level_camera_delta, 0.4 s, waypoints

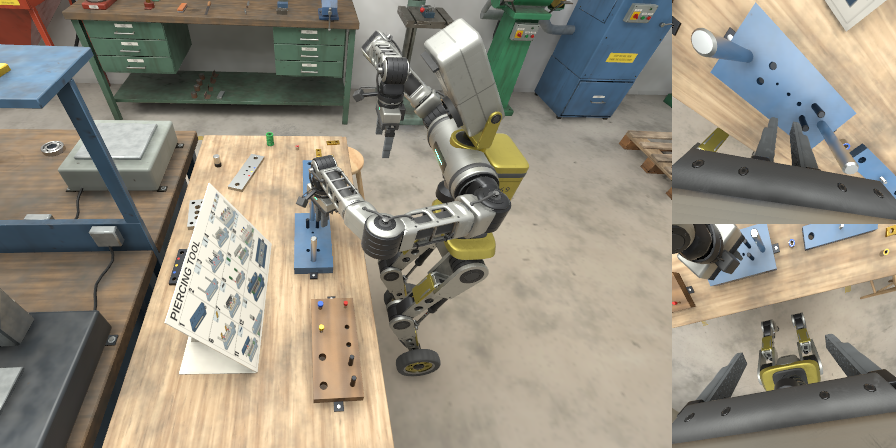R 168 588 893, 0 100 0, -7 0 100, 110. L -1 818 786, -1 100 0, -55 0 83, 19. Base. Camera 921, 4 73 69, 100 -5 0

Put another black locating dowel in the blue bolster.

R500500500500500500500 L555500361500500500503
